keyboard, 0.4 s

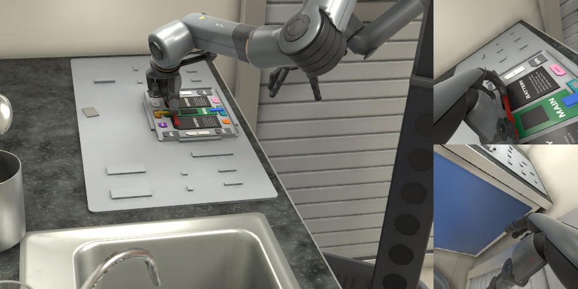R 245 779 1733, 0 100 0, -99 0 15, 96, tips 17 -13 122, 29 106 123, 6 107 125, -18 107 121. L -73 714 1484, 8 100 1, 33 -1 -95, 29, tips 16 -16 108, 27 -78 109, 6 -45 64, -14 -43 57. Camera 1546, 2 48 88, 100 -5 0

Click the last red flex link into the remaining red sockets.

L> r6 w1 x15
